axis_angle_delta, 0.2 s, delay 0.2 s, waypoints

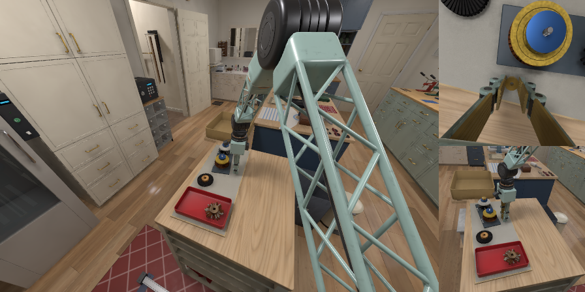R 739 398 36, 0 0 -100, 98 18 0, 29. Camera 61 243 719, 75 30 -59, 37 -93 0

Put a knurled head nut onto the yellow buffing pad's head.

position: 0.0 0.0 2.9; rotation: 0.28 0.01 -0.96 0.5; gripper: 2.0
